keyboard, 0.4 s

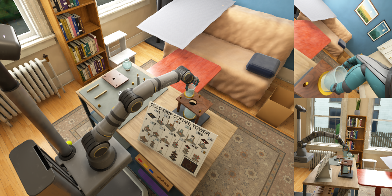R 265 762 754, 6 100 4, 81 -7 58, 46, tips 14 6 105, 18 64 105, 4 65 105. Base. Camera 1063, -1 75 66, 100 1 0

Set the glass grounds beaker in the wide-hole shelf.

> d14 f26 s7 e1 x15 thumb -2 1 -1
